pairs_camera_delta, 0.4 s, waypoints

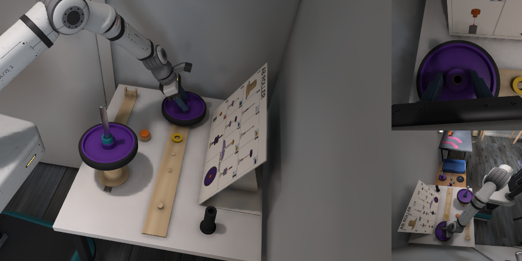R -41 -106 1311, 43 60 67, 3 74 -68, 52. Camera 952, 7 -68 -73

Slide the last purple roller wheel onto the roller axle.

position x=-1 y=+5 z=+7 rotation rx=+0.1 ry=+0.0 rz=-0.1
